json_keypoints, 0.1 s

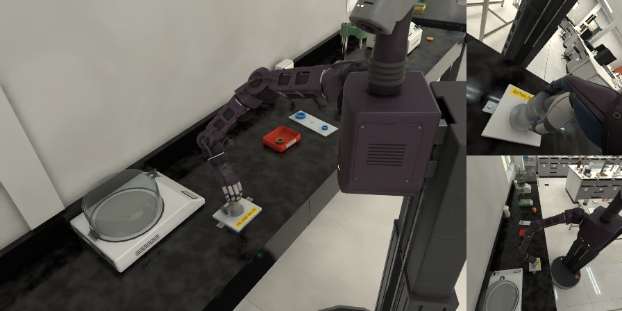R 445 -219 97, 0 1 -100, -69 72 0, 51, tips 13 7 105, 18 70 105, 3 71 105, -11 69 102, -23 70 92. Base. Camera 181 689 970, 21 -77 -60, -98 -18 -10
{"arm": {"points": [444.7, -220.0, 217.1, 469.4, -244.9, 97.0, 420.4, -193.7, 97.2], "thumb": [12.8, 7.1, 104.6], "index": [18.0, 70.3, 105.3], "middle": [3.2, 70.8, 105.3], "ring": [-10.9, 69.4, 102.0], "little": [-23.1, 70.3, 91.7]}, "base": [0.0, 0.0, 0.000]}

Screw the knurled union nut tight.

{"arm": {"points": [445.4, -220.1, 216.4, 470.3, -234.5, 96.3, 420.2, -204.0, 96.6], "thumb": [12.8, 21.1, 103.6], "index": [17.0, 63.3, 105.3], "middle": [3.2, 66.8, 105.3], "ring": [-10.9, 65.7, 102.0], "little": [-22.9, 68.0, 92.1]}, "base": [-0.1, 0.0, 0.000]}
